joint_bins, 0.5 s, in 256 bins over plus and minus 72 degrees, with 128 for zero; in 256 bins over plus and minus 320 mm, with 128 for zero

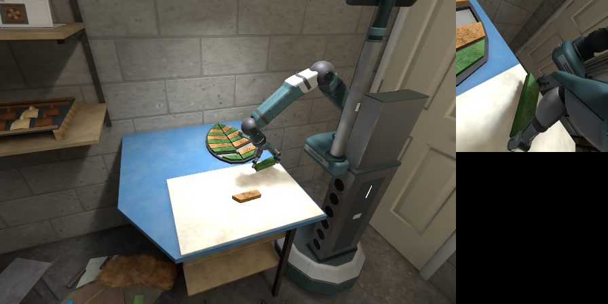R joints -88 41 90 83 166, 79 443 64, -15 5 -99, 17 -98 -7, 96, tips 15 -22 117, 21 119 117, 4 112 121. Torso joints 567. Base. Camera -710 918 711, 79 -28 -54, -32 -95 2

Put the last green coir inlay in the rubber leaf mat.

128 128 128 128 128 255 128 128 128 128 128 128 128 128 128 128 185 128 128
